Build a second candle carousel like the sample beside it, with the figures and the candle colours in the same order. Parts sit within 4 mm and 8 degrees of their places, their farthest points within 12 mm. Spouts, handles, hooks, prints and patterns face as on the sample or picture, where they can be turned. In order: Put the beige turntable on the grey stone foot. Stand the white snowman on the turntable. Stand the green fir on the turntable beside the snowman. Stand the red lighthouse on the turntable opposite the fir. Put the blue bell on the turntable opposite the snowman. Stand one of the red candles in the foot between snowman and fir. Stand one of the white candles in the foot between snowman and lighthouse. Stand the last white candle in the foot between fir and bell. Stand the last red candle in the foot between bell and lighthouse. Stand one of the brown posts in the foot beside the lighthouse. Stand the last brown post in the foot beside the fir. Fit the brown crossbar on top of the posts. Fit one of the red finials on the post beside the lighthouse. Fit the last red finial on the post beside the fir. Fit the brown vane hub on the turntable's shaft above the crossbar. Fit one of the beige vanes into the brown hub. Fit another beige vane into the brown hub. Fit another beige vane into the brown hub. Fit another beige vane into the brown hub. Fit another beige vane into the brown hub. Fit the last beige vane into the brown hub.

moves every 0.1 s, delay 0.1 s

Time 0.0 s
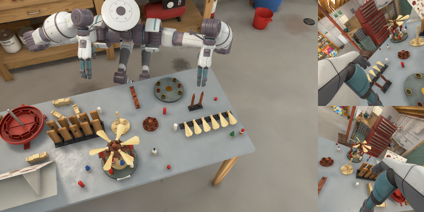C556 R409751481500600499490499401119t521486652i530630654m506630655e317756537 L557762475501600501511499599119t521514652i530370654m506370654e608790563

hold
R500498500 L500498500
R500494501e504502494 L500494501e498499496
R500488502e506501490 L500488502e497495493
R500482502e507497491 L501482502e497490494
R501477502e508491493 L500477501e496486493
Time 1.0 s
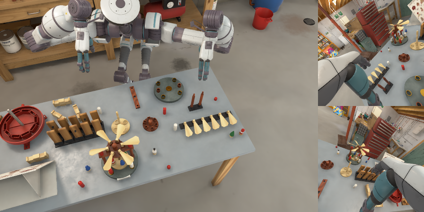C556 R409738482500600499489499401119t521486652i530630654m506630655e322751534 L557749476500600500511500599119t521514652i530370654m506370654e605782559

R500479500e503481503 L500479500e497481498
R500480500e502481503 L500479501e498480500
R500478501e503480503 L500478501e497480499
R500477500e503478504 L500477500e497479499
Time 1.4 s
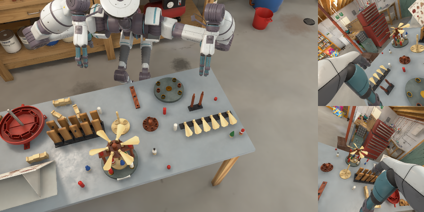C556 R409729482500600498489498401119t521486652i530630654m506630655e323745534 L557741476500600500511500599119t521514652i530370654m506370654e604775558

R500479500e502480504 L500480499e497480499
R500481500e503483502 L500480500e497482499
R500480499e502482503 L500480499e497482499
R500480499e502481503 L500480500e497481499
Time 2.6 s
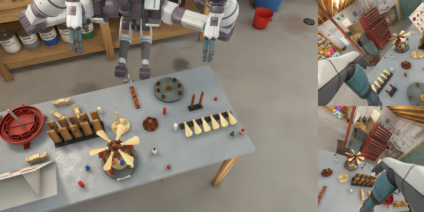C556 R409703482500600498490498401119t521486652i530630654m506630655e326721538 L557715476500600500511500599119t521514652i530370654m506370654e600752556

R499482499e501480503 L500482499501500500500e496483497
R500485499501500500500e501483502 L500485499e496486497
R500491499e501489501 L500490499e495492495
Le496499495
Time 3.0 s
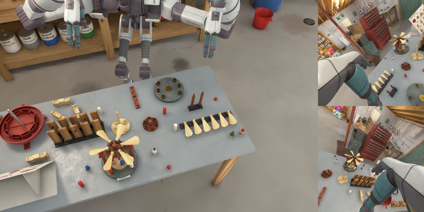C556 R409696481500600499489499401119t521486652i530630654m506630655e326714539 L557708476500600501511499599119t521514652i530370654m506370654e598745554

R500500499
L500500499
hold
hold
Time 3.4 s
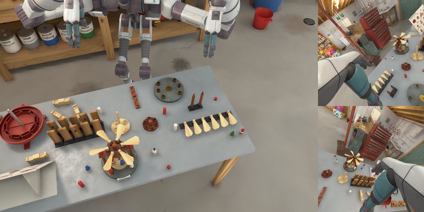C556 R409696481500600499489499401119t521486652i530630654m506630655e326712539 L557707475500600501511499599119t521514652i530370654m506370654e597745553

hold
B500500502
B502501511
B504503525
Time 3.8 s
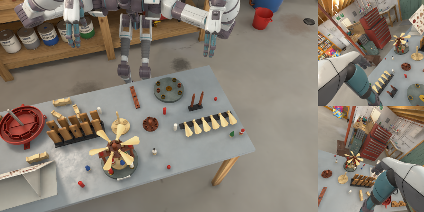C556 R409696481500600499490499401119t521486652i530630654m506630655e327712539 L557707475500600501511499599119t521514652i530370654m506370654e597745553

B507504541
L504501500500500500500 B509506555
B511507566
B512508573
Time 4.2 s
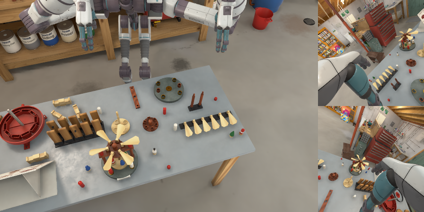C556 R427695475501600499500499400119t521486652i530630654m506630655e339712525 L575707485501600501501499600119t521514652i530370654m506370654e607745566

B512508577
B512508578
B512508576
B511507570
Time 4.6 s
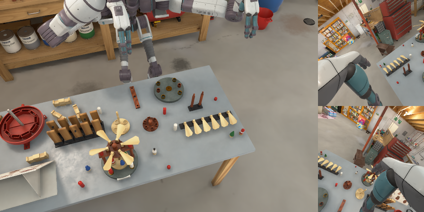C556 R468696470500600500521499402119t521486652i530630654m506630655e371712499 L610707510501600501479499598119t521514652i530370654m506370654e624745597

B509506561
B507505549
B506504535
B504502519
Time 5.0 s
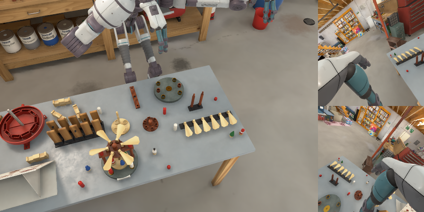C556 R502696472500600499538500407119t521486652i530630654m506630655e401712484 L635707537500600501462499593119t521514652i530370654m506370654e633745625

hold
hold
hold
hold
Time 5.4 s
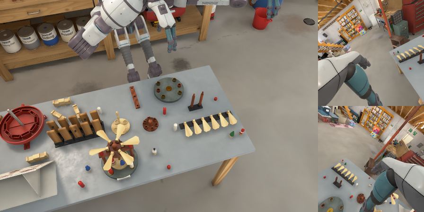C556 R508696473500600499541499409119t521486652i530630654m506630655e407712481 L639707542500600501459499591119t521514652i530370654m506370654e634745630

hold
hold
hold
hold
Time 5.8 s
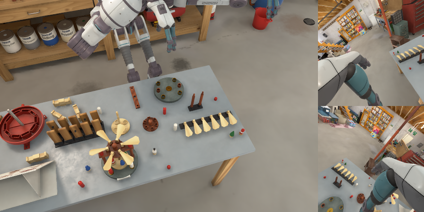C556 R508695473500600499541499409119t521486652i530630654m506630655e407712482 L639707542500600501459499591119t521514652i530370654m506370654e634745630

hold
hold
hold
Le500495508
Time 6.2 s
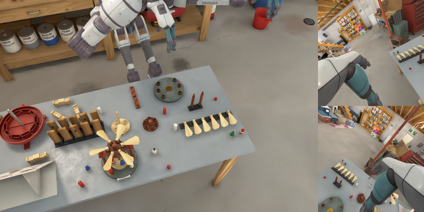C556 R508695473501600499541499409119t521486652i530630654m506630655e407712481 L638707542500600501459499591119t521514652i530370654m506370654e634745630

Le501488517
Le501485523
Le500487520
Re499495501 L500498499e499486519
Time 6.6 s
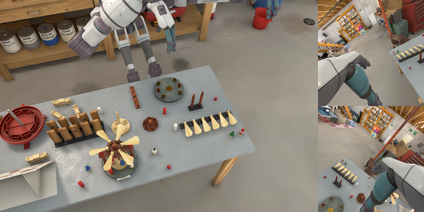C556 R507696473500600500541499409119t521486652i530630654m506630655e408713481 L638707543501600502459499591119t521514652i530370654m506370654e634742635

Re498499500 Le499486519
Le498487517
L500499500e498487517
Le498488514
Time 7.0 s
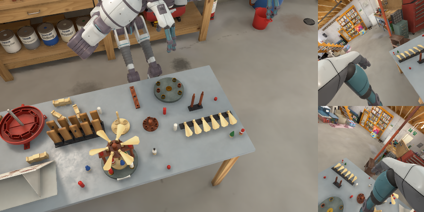C556 R507696473501600499541499409119t521486652i530630654m506630655e407712482 L638707542501600502459499591119t521514652i530370654m506370654e634736642

Le498489513
hold
hold
hold
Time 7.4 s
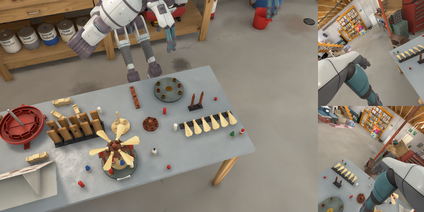C556 R507695473501600499541499409119t521486652i530630654m506630655e407712481 L638706543501600501459499591119t521514652i530370654m506370654e633732647

hold
hold
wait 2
Ri499500500m500492500
Ri496500500m500468494
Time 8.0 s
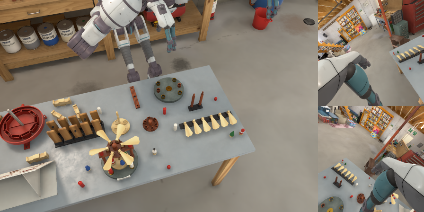C556 R508695473500600499541499409119t521486652i530630654m506630655e407712482 L638707542500600501459499591119t521514652i530370654m506370654e633732647

Ri493500499m501438471
Ri493500499m502435445
Rm502459451
hold
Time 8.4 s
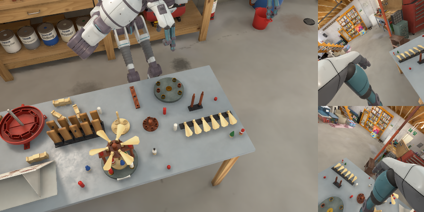C556 R508695473500600499541499409093t521486652i524629653m507569627e407712481 L638707542500600501459499591119t521514652i530370654m506370654e633732647

Rm501497491
Rm501499493
hold
Ri500497501
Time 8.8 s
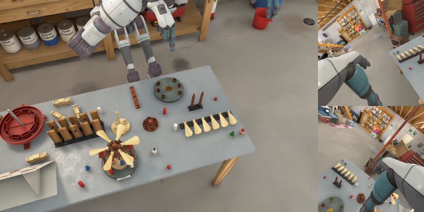C556 R508695473500600499541499409086t521486652i522629653m508555597e407712482 L638707542500600501459499591119t521514652i530370654m506370654e633732647

R495505496t500504501i500489502e488498502
R486513491500501500500t500507502i500486502e470496505
R474522484500502500500t500510501i500486501e452495509
R465530478499503499500t500511500i500489500e441499512
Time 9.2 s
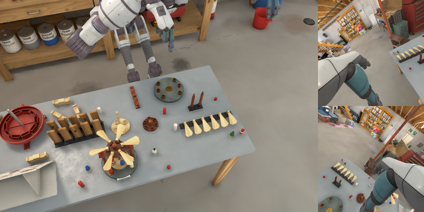C556 R506698471500600499541499409077t522489653i522620655m509555593e402711482 L639707542500600501459499591119t521514652i530370654m506370654e633732647

R460537474499503499500t500511500i500489500e442511511
R460542473500503499500t500510500i500489500e447525508
R461544473500503499500t500510500i500489500e454532507
R462545474t500511500i500489500e456532509
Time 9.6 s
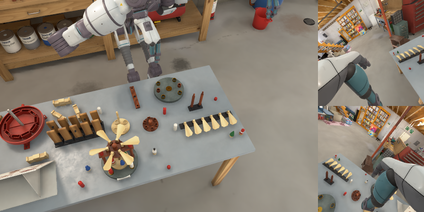C556 R491712462501600498537498407057t522503653i522605655m509555593e380715487 L638706543500600501459499591119t521514652i530370654m506370654e633732647

R462546475499503500500t500511500i500489500e457533511
R462546476499503500500t500511500i501489500e458530514
R463548476499503500500t500510500i500494500e460529516
R464548476499503500500t500510500i500495500e463527517 L500500500
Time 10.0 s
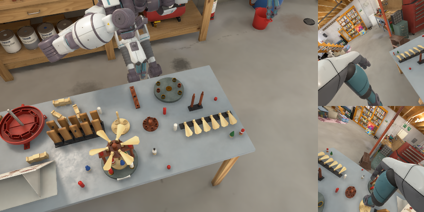C556 R475730451501600497533497406037t522516653i522592655m509555593e363728491 L638707542500600501459499591119t521514652i530370654m506370654e633732647

R465549476t500510500i500496500e463525519
R466549477499502500500t500501500i500499500
R466550478500503500500t500507498i501489498m500500498
R467550478499503499500t500501500i500499500m499500500
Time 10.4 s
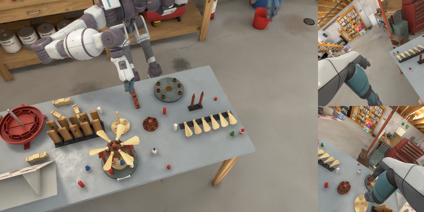C556 R461750441501600496530496405024t522526653i522587655m509555593e348738499 L638707542500600501459499591119t521514652i530370654m506370654e633732647

R470548480499502499500t500504500
R474543483499502500500t500500501i500502500m500500501
R479535486t501513497i502488497m500500498
R483529488499501500500t500501500i500501500m501500500
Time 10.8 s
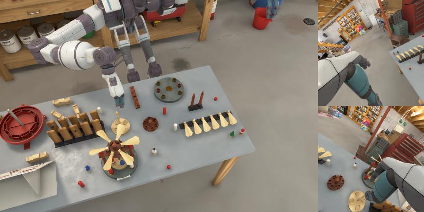C556 R448769433501600496527495404021t522529653i523584655m508555593e338746506 L638707542500600501459499591119t521514652i530370654m506370654e633732647

R487521492t500505499i500498500
R491514495500501500500t499496502i498508502
R496507497500501500500i499504501m500500501
hold
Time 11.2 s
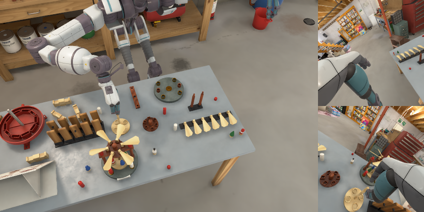C556 R443779430501600495526495404014t522533653i523582654m509555593e334749510 L638707542500600501459499591119t521514652i530370654m506370654e633732647

Rt500499500
hold
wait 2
R500504500t500503500i500498500
R500509500t500506500i501495500
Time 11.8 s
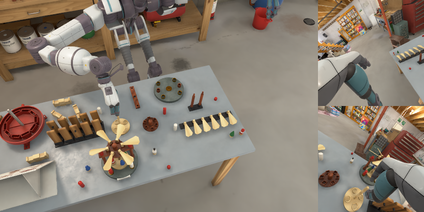C556 R442780429501600495525495403018t521531653i523585655m509555593e334749510 L638707542500600501459499591119t521514652i530370654m506370654e633732647

R499514500i501495500
R499515500t500505500i501495500
R500514500t500505500i500495500
R501512500t500505500i500495500
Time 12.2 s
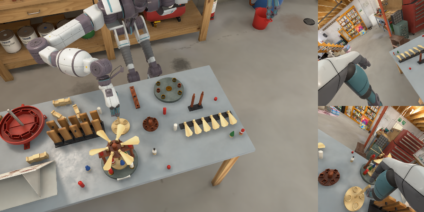C556 R442784429501600495525495403010t522537653i523580655m509555593e333751511 L638707542500600501459499591119t521514652i530370654m506370654e633732647

R500508500t500505500i501495500
R500505500t500505500i501495500
Rt500505500i501495500
Rt499505500i500495500
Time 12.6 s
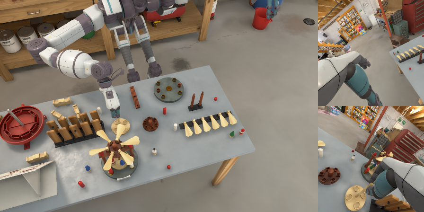C556 R442788429501600495525495403002t522542654i524574655m509555593e333752511 L638707542500600501459499591119t521514652i530370654m506370654e633732647

R500500500t500502499i500498499
Rt500506498i500495498m500500498
Rt501509497i501492497m500499496
R500499501t501510497i501491497
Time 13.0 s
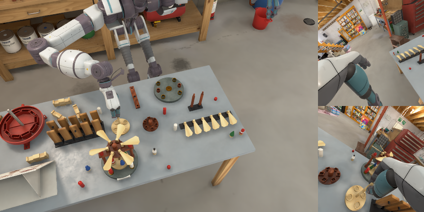C556 R442788429501600495525495403000t521544654i524572655m509555593e333752511 L638707542500600501459499591119t521514652i530370654m506370654e633732647

R503491503500499500500i501490497m500500496
R508482507500497500500m500500496
R518479516500493500500m500500496
R527481525500489500500m500500496e506492494
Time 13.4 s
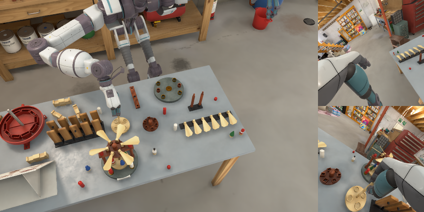C556 R444785430501600495527495404000t521545653i524572655m509554588e333751511 L638707542501600501459499591119t521514652i530370654m506370654e633732647

R536482533500485500500
R541483538500483500500m500500496
R544486541501482500500
R544487540501482500500m500500496
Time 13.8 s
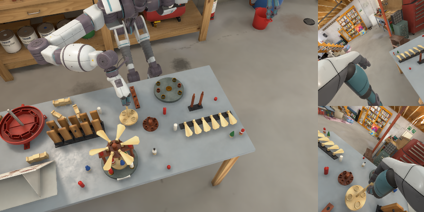C556 R457777443502600495545494411000t521545653i524572655m509554583e337749507 L638707542501600501459499591119t521514652i530370654m506370654e633732647

R545489541501481500500e520497483
R545492542500481499500e520496484
R545493542500481499500m500502498e525497482
R545496542501481500500e528499480
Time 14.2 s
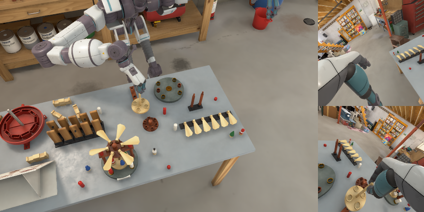C556 R475773459503600495566495425000t521545653i524572655m509554580e345748500 L638707542501600501459499591119t521514652i530370654m506370654e633732647

R545498541501481500500e532501479
R545500541501481499500e534502480
R545501541501482499500e536503480
R543502540501482500500e536500481
